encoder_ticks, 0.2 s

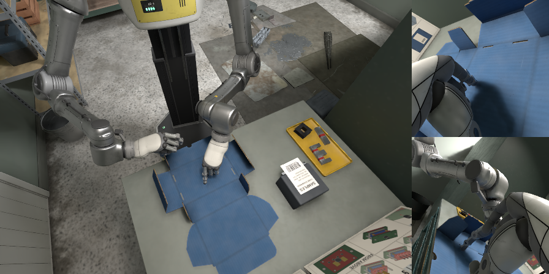R joints 23 40 -32 102 110 -55 -68, 521 -75 102, 0 60 -80, 1 80 60, 30, tips 14 19 122, 16 83 124, 7 47 80, -11 43 71. L joints 19 12 -37 98 14 -68 13, 592 42 14, 0 0 -100, -84 55 0, 73, tips 9 9 133, 17 -114 133, 7 -47 80, -11 -44 71. Torso joints 879. Base. Camera 896 -21 766, -51 9 -86, 22 97 -3
2305,2498,1679,3208,3301,1422,1272,30,14,19,122,16,83,124,7,47,80,-11,43,71,2266,2188,1623,3163,2206,1274,2193,73,9,9,133,17,-114,133,7,-47,80,-11,-44,71,879,0,0,2048

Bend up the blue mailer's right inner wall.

2346,2466,1685,3120,3322,1376,1227,31,14,17,122,17,83,124,7,47,80,-11,43,72,2254,2188,1622,3157,2202,1302,2190,70,10,6,133,18,-117,131,7,-47,80,-11,-44,71,878,0,0,2048
